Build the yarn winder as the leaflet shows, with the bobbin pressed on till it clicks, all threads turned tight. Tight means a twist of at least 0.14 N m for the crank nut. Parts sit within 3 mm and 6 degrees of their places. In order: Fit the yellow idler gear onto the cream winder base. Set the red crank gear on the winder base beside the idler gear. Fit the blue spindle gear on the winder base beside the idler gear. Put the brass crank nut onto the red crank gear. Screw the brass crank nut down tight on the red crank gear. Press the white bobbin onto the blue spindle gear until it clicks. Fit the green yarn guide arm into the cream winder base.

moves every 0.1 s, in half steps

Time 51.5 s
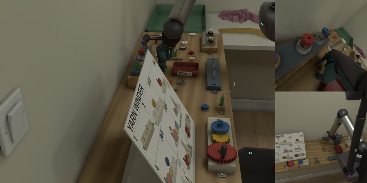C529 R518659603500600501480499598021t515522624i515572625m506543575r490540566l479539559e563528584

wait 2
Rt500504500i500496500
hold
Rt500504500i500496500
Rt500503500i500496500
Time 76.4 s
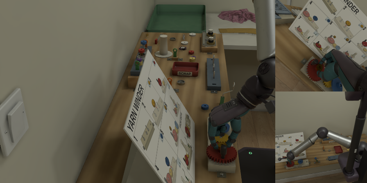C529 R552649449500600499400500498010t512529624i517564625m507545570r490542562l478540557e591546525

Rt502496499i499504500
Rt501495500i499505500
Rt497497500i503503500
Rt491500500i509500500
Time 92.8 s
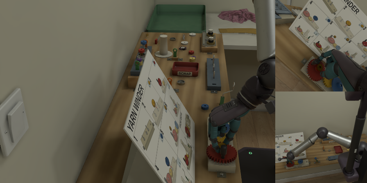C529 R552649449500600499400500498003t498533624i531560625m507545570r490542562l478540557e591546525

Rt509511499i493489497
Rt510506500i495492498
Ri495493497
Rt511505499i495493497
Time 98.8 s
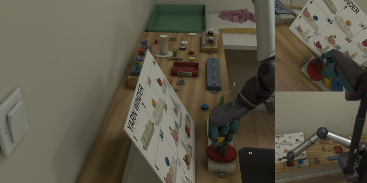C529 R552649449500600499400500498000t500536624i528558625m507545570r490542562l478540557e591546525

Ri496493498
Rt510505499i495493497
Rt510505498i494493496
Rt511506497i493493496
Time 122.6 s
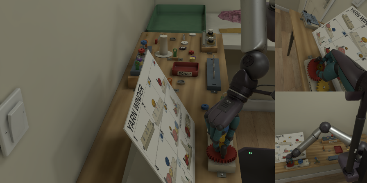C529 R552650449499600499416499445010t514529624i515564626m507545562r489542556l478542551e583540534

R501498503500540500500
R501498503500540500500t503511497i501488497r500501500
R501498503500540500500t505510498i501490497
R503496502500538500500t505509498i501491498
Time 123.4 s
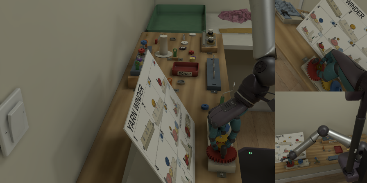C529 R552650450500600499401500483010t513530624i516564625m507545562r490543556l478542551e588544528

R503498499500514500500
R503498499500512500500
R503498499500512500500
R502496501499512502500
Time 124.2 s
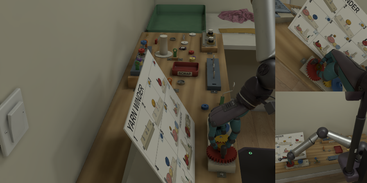C529 R552650450500600500400500499009t512530624i516563625m507545562r490543556l478542551e589547525

R504498500498512499500
R503496502498512499500
R502498501500498500500t508513497
hold
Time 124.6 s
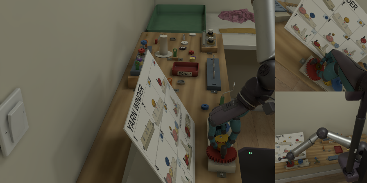C529 R552650450500600500400500503009t514530624i515563625m507545562r490543556l478542551e590548525

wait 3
R502498501500500500500t505509498i501492498
Rt501503499i500498499
Rt500499500i500501500
Rt500496500i500504500
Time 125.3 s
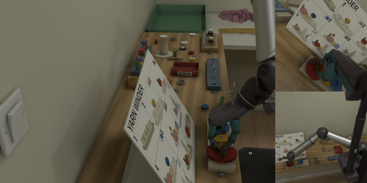C529 R552650450500600500400500501011t514529624i515564625m507545562r490543556l478542551e589547525

Rt500495500i500505500
hold
Ri500502500m500499502r500499502l500499501
Rt501499500i500501500m500499507r500498503l501498503
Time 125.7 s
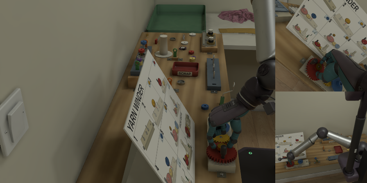C529 R552650450500600500400500501017t514524624i515569625m507545563r490543557l478542551e589547525

Rm500499508r500498507l501498506
Rm500499507r500500505l500499504
Ri500501500m500500505r500499503l500500502
Rm500499503r500500502l500500502
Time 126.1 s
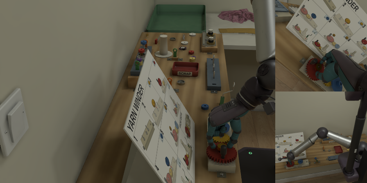C529 R552650450500600500400500501017t515524624i515570625m507543572r490541562l478540556e589547525

Rm500500502r500500502
Rm500500502r500500502
R503498502500498500500r500500502l501500502
R503498502500486500500
R503498499500474500500r500499501
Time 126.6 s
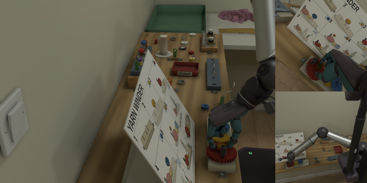C529 R552650450500600500400500497017t515524624i515570625m507543574r490541565l479540559e589547526

R503498499499464502500r500499501l500499501
R504498498499462502500
R505498499499460502500
R505498499500464500500
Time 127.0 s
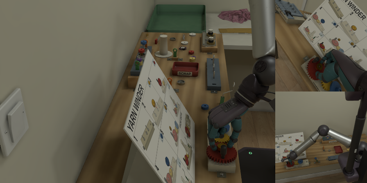C529 R552650450499600500403499475017t515524624i515570625m507543574r490540566l478539560e587544528

R503498502500474500500
hold
R503498502
hold
R503498499
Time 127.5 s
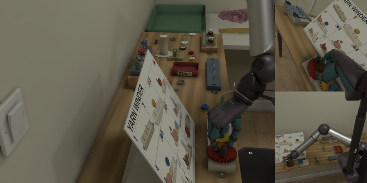C529 R552650450499600500406499467017t515524624i515570625m507543574r490540566l478539560e586542530

hold
hold
hold
Rt500504500i500496500
hold
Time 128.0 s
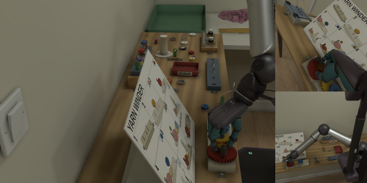C529 R552650449499600500406499467015t515526624i515569625m507543574r490540566l478539560e586542530

Rt500504500
Rt500504500i500501500
Rt500504500
hold
Rt500504500
Rt500502499i500496499m500500499r500500499l501500499
Rt501507498i501491498m500500497r500500497l501501498
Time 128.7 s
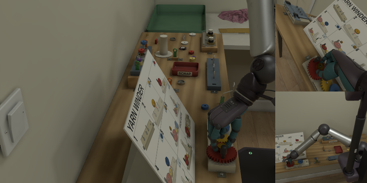C529 R552650449499600500406499467009t515531624i515568625m507543573r490540565l479539559e586542530

Rt501511496i501487497l501500497
Rm500500497r500500497l501500497
Rt501511497m500500497r500500497l501500497
Rm500500497r500500497
Rm500500497r500500497l500500498
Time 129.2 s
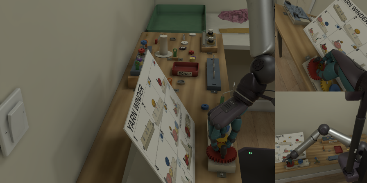C529 R552650449499600500406499467008t515532624i515567625m507543569r490540561l479539555e586542530

Rm500500497r500500497l500500498
hold
Rm500500497r500501497l500501498
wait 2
Rm500501498r500501499l500501499
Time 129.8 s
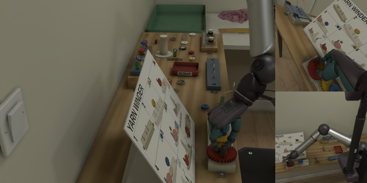C529 R552650449499600500406499467009t515532624i515567625m507544564r490541557l478541552e586542530

hold
hold
Rm500501499r499501499l500501499
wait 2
R502498504500502500500
R502498504500510500500
R503498502500518500500
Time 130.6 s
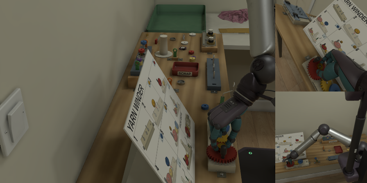C529 R552650449499600500405499468009t515532624i515567625m507545563r490542556l478542551e586542530

R503498502500522500500
R503498502500524500500t501509498i502491498r500501500
R502498501500524500500t501505499i501494499
R502498501500524500500t502503499i501496499m500499501r500501501l501499501
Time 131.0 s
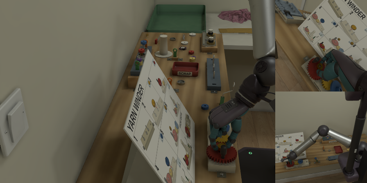C529 R552650449500600500402500481010t514532624i515567625m507545563r490542556l478542551e587544528

R502498501500524500500m500499502r500500502l501499502
R503498502500524500500m500499503
R502498501500526500500
R502498501500526500500
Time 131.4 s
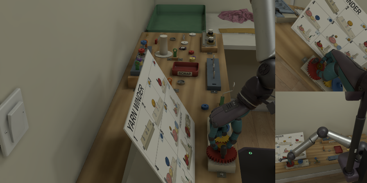C529 R552650449500600500400500495010t514531624i515568625m507544565r490542558l478541553e589547526

R502498501500526500500
R503498502500524500500
R503498502500524500500
R502498504500524500500
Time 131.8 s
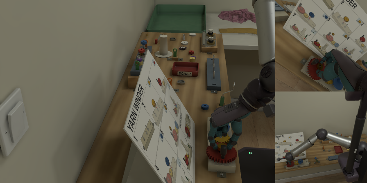C529 R552650449500600500401500510010t515531624i516568625m507544566r490542558l478541553e590550524

R501498503500524500500t502505499i500495499
R502498501500524500500t502506499
R502498501500524500500m500500499
R502498501500526500500t502505499i500497500
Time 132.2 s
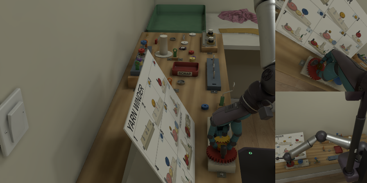C529 R552650449500600500403500524009t514531624i515567625m507544566r490542558l478541553e592554522

R502498501500526500500t503506499i501495500
R502498501500524500500t503507498i501494499r500500499l500500499
R502498501500522500500t503509498i501493498m500501499l500501499
R502498501499516502500t504510497i501491497r500501498
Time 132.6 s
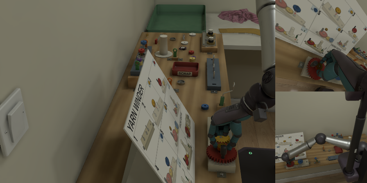C529 R553650449500600500408500538009t514532624i515567625m507544565r490542557l478541552e594558520

Rt504511497i501490497m500501498
Rl500500499
Rt505511497
hold
Rt504508498i501493499
Rt501502500i500498500
Rt500499500i500501500
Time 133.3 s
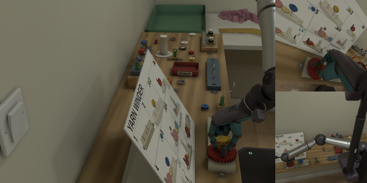C529 R553650449500600500409500542010t513531624i515567625m507545563r490543556l478542551e595560519

Rt500497500i500503500
hold
R502498504
Ri500498500
Rt501496500i500498500m500499505r500499502l500500503
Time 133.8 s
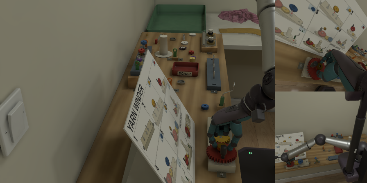C529 R553650449500600500409500542013t513529624i515569625m507545563r490543556l478542551e595559519

Ri500499500m500499506r500498506l500499503
Rt501496500i500501500m500500506r500498506l501498506
Rm500500502
Rm499500502r500499503
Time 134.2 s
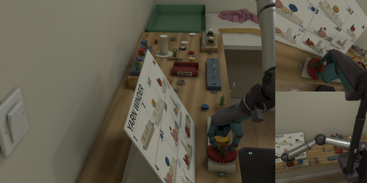C529 R553650449500600500409500542017t514525624i515569625m507545569r490541562l478540556e594559519

Rm499500502r500500502l501499502
Rt501499500r500500502l500500502
R503498502500496500500m500500502r500500502
R502498501500480500500m500500502l500500501
R502498501500462500500m500500502
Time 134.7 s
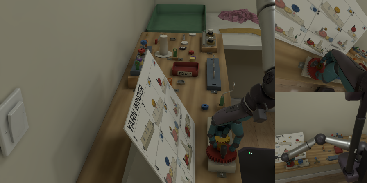C529 R553650449500600500407500536018t515524624i515570625m506544572r490540565l478539559e594558519

R501498503500450500500m500500502r500500501l501500501
R502498504500444500500m500500502
R503498502499438502500
R502498501499430502500m500500501
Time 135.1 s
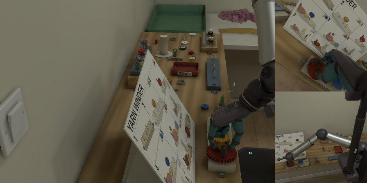C529 R553650449499600500400499503018t515524624i515570625m506544574r490541566l479539560e590550524

R502498501499424502500
R503498502500422500500
R503498502500422500500
R504498500500424500500
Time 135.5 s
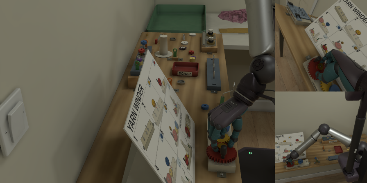C529 R553650449499600500409499458018t515524624i515570625m506544574r490541566l479539560e584543531

R504498500499446502500
R503498502499470502500
hold
hold
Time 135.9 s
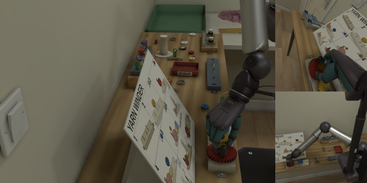C529 R553650449498600500419498442018t515524624i515570625m506544574r490541566l479539560e581541535

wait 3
Rt500503500i500496500
hold
Rt500503501i500501500
Rt500503501
Rt500503501
Rt500505500
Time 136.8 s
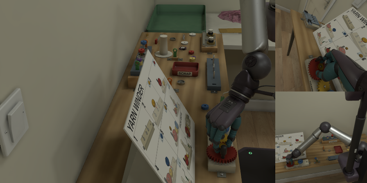C529 R553650449498600500418498442014t515528625i515571625m506544574r490541566l479539560e581541535

R502498501t500505500
Rt500506500
Rt500505500
Rt500504498i500496499l500500499
Rt501508497i501491499m500500497r500500497l500500498
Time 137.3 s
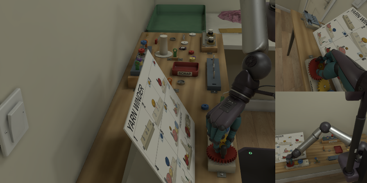C529 R553650449498600500418498442009t515532625i515570625m506544574r490540566l479539559e581541535

Rt501512495i501488497l500500497
Rt501512496m500500497r500500497
Rt501513496i501489497m500500497r500500497l501501497
Rm500500497r500500497
Rm500500497l501501498
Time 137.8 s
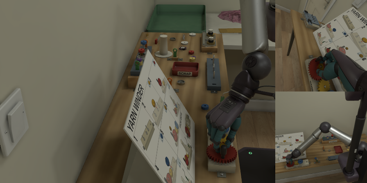C529 R553650449498600500418498442008t515533624i515568625m506544569r490540561l479540555e581541535

Rm500500497r500500497l500500498
hold
Rm500500497r500501497l500500498
hold
Rm500500497r500501498l500501498
hold
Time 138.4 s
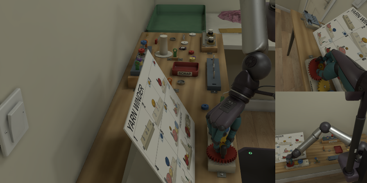C529 R553650449498600500418498442008t515533624i515568625m506544564r490541557l479541552e581541535

R503498502500504500500
R502498501500524500500m500501499r499501499l500501499
R502498501498548499500
R502498501498568499500
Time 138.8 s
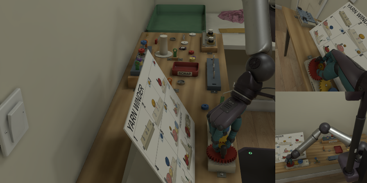C529 R553650449499600499410499456008t514533624i515568625m506545562r490542556l478542551e583542533

R502498501500576500500
R501498503501580498500
R502498504501578498500t505513497r500501500
R502498504500562500500t507513497
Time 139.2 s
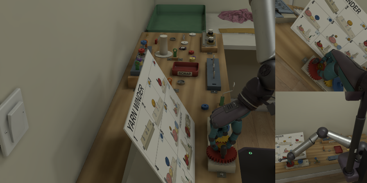C529 R553650449500600500400500501008t511533624i516568625m506545562r490542556l478542551e588548526

R504496500500540500500
R503498499500524500500
R503498502500520500500t508513496
R503498502500518500500
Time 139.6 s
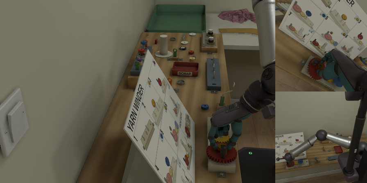C529 R553650449499600500402500518008t513533624i516568625m506545562r490543556l478542551e590552523

R503498502500518500500
R503498502500518500500
R503498502500518500500
R503498502500518500500
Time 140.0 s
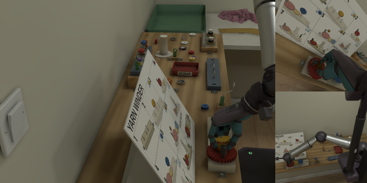C529 R553650449500600500404500528008t514534624i515568625m506545562r490543556l478542551e592555522

R502498501500518500500
R500498500500518500500
R500498500500518500500
R501498503500518500500
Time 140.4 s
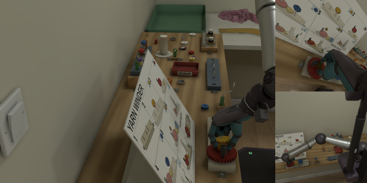C529 R553650449500600500407500538007t514534624i515568625m506545562r490543556l478542551e593559520

hold
Rt507511497
hold
hold
Rt503506499i500495499e480524509
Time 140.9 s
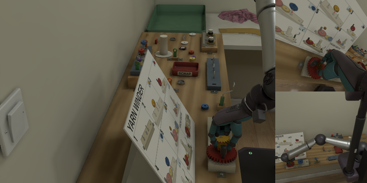C529 R553650450500600501409500541007t514534624i515568625m506545562r490543556l478542551e594560519

Rt499500500i500501500
Rt500498500i500502500
Rt500496500i500503500
hold
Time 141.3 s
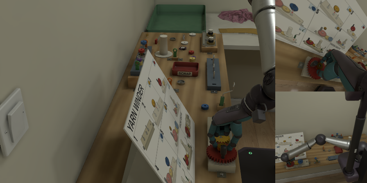C529 R553650449500600500409500541012t513531624i515571625m506545562r490543556l478542551e591562521

Ri500501500
Rt501495500i500498500m500499503r500499502l500499502
Rt501494500m500498507r500497504l500499503
Rm500499508r500498506l501498506
Rt501497500m500499507r500500504l501499503
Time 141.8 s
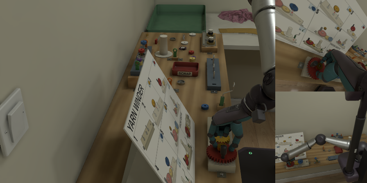C529 R553650449500600500409500541016t514525624i515569625m506543568r490540560l478541554e591562521

Rm500500505r500500503
Rm500500502r500500502l500500502
Rm500500502r500500502
Rm500501502r500500502
R499498502r500500502l500500502
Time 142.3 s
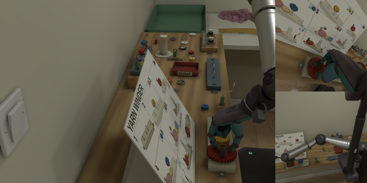C529 R553650449500600500409500541017t515524624i515570625m506543573r490541564l478540558e591562521

R496498500
R496498500r500500502
R497498501l501499501
hold
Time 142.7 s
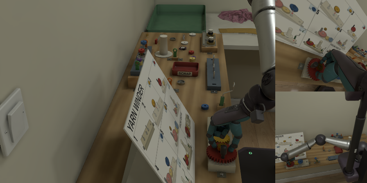C529 R552650449500600500409500541017t515524624i515569625m507544574r490541566l478539559e591563521

hold
hold
Rt500504500i500497500
hold
Rt500504500i500497500
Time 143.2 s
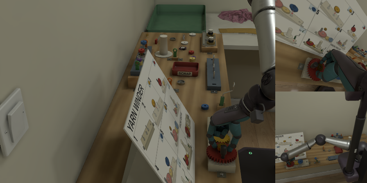C529 R552650449500600500409500541013t515527624i515567625m507544574r490540566l479539560e591563521

Rt500504500i500497500
Rt500499500i500497500
Ri500497500
Rt500503499i500499499r500500499
Rt501508498i501495498m500500498r500500498l500500498
Rt501512498i501492498m500500497r500500497
Rt500510498r500500497l501500497
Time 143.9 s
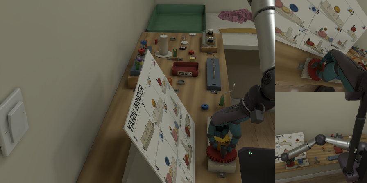C529 R552650449500600500409500541011t515529624i515565624m507544573r490540565l479539558e591563521

Rm500500497r500500497
Ri501492498m500500497r500500497l501501497
Rm500500497r500500497
Rm500500497r500500497l500500498
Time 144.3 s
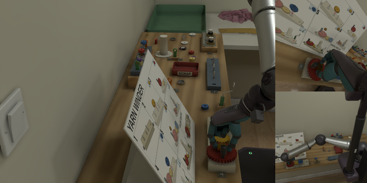C529 R552650449500600500409500541010t515529624i515565625m507544569r490540561l479540555e591563521

Rm500500497r500500497l500500498
hold
Rm500500497r500501497l500501498
hold
Rm500500497
